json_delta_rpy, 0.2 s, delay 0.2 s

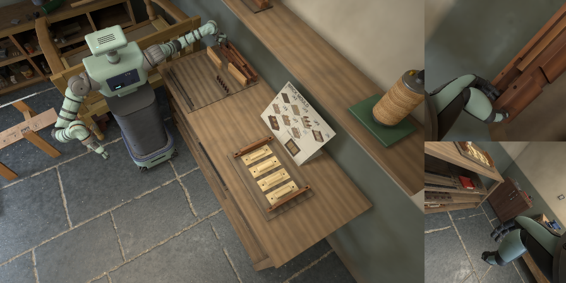R 475 -271 144, 0 0 -100, 94 34 0, 32, tips 13 17 104, 18 62 105, 3 62 105. L -54 803 80, 0 0 -100, -1 -100 0, 32, tips 13 -17 105, 18 -62 105, 4 -62 106. Base. Camera 1315 -55 1388, -43 24 -87, 49 87 0

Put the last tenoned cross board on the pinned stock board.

{"left": {"grip": 0.41}}
